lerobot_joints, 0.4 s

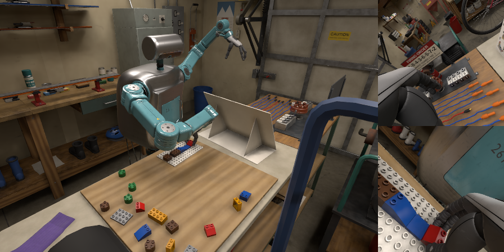R joints 79 29 -84 111 111 -89 -85, 301 -77 38, 0 1 -100, -97 24 1, 25, tips 15 26 124, 25 66 125, 6 66 125. L joints 40 108 12 99 109 -94 12, 347 478 408, 0 0 -100, -100 0 0, 96, tips 15 12 123, 21 -106 124, 4 -106 125. Torso joints 294. Base. Camera 760 -1003 657, -40 80 -45, 89 46 1
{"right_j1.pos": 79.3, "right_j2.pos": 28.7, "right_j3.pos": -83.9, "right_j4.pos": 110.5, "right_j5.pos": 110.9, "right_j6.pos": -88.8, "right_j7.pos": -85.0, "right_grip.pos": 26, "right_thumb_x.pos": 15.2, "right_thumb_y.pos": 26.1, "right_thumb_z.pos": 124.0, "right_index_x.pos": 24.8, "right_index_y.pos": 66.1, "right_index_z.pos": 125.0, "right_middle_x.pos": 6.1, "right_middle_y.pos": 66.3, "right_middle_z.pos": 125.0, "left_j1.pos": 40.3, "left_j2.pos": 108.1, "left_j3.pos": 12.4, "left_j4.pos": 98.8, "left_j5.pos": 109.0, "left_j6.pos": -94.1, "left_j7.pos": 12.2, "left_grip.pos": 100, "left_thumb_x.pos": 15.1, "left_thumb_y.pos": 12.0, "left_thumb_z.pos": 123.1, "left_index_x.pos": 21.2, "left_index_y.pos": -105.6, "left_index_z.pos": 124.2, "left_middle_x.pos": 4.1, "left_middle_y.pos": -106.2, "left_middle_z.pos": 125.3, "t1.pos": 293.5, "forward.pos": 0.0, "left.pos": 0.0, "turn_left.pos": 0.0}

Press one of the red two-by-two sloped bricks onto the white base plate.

{"right_j1.pos": 79.2, "right_j2.pos": 28.8, "right_j3.pos": -83.9, "right_j4.pos": 110.6, "right_j5.pos": 110.7, "right_j6.pos": -88.8, "right_j7.pos": -85.0, "right_grip.pos": 11, "right_thumb_x.pos": 19.2, "right_thumb_y.pos": 61.2, "right_thumb_z.pos": 109.9, "right_index_x.pos": 21.5, "right_index_y.pos": 49.0, "right_index_z.pos": 119.1, "right_middle_x.pos": 5.3, "right_middle_y.pos": 49.1, "right_middle_z.pos": 117.5, "left_j1.pos": 40.3, "left_j2.pos": 108.1, "left_j3.pos": 12.4, "left_j4.pos": 98.8, "left_j5.pos": 109.0, "left_j6.pos": -94.1, "left_j7.pos": 12.2, "left_grip.pos": 100, "left_thumb_x.pos": 15.1, "left_thumb_y.pos": 12.0, "left_thumb_z.pos": 123.1, "left_index_x.pos": 21.2, "left_index_y.pos": -105.6, "left_index_z.pos": 124.2, "left_middle_x.pos": 4.1, "left_middle_y.pos": -106.2, "left_middle_z.pos": 125.3, "t1.pos": 293.4, "forward.pos": -0.1, "left.pos": 0.0, "turn_left.pos": 0.0}
